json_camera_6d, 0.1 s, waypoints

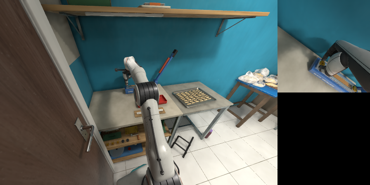R -131 -100 979, -1 81 59, -29 -57 77, 8, tips 22 45 176, 23 86 178, 9 63 90, -14 60 80, -31 60 72. Camera 1423, 0 -81 -59
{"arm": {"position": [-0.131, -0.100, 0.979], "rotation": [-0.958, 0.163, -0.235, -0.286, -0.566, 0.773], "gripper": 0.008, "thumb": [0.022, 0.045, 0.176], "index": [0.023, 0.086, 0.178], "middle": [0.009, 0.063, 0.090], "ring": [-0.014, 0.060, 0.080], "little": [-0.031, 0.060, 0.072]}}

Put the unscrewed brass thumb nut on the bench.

{"arm": {"position": [-0.160, -0.034, 0.935], "rotation": [-0.957, 0.168, -0.238, -0.291, -0.567, 0.770], "gripper": 0.000, "thumb": [0.024, 0.068, 0.169], "index": [0.026, 0.064, 0.170], "middle": [0.009, 0.063, 0.090], "ring": [-0.014, 0.061, 0.080], "little": [-0.030, 0.058, 0.074]}}
